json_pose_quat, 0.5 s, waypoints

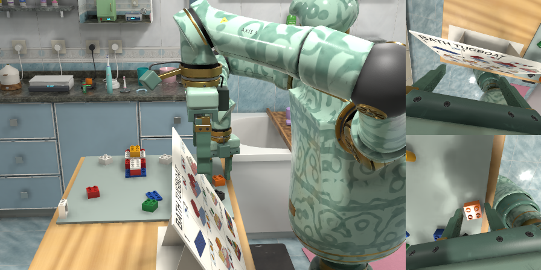R 323 -194 31, 0 0 -100, -96 -28 0, 46. L 405 295 314, -1 1 -100, 0 -100 -1, 110. Base. Camera 452 1025 619, -6 -93 -35, -100 7 0
{"right": {"position": [0.323, -0.194, 0.031], "rotation": [0.003, -0.800, 0.599, 0.000], "gripper": 0.046}, "left": {"position": [0.405, 0.295, 0.314], "rotation": [0.003, -1.000, 0.000, 0.003], "gripper": 0.110}, "base": [0.000, 0.000, 0.000]}

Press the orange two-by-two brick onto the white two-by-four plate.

{"right": {"position": [0.323, -0.194, 0.038], "rotation": [0.003, -0.798, 0.603, -0.001], "gripper": 0.020}, "left": {"rotation": [0.000, -1.000, -0.001, 0.000]}, "base": [0.000, 0.000, -0.001]}
